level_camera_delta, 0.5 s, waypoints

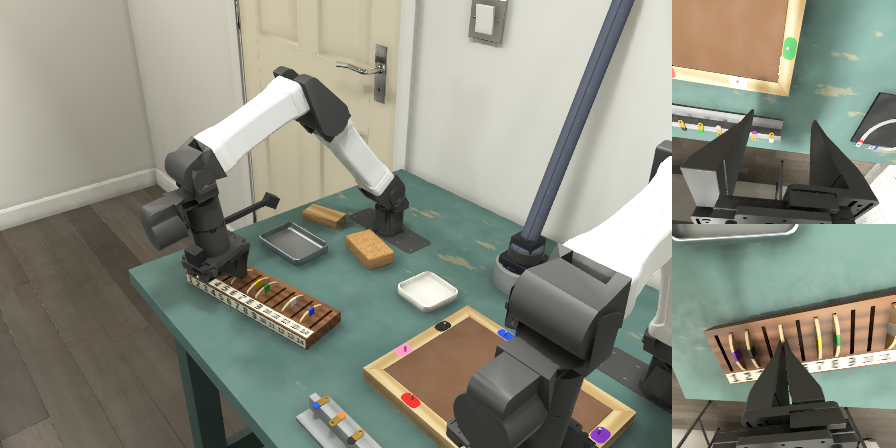R -172 610 862, 9 99 12, 79 0 -62, 3. L 223 540 401, 0 100 4, 58 3 -81, 75. Camera 649, 0 51 86, 100 0 0

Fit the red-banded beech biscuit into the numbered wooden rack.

R501499501500499500513 L500500500
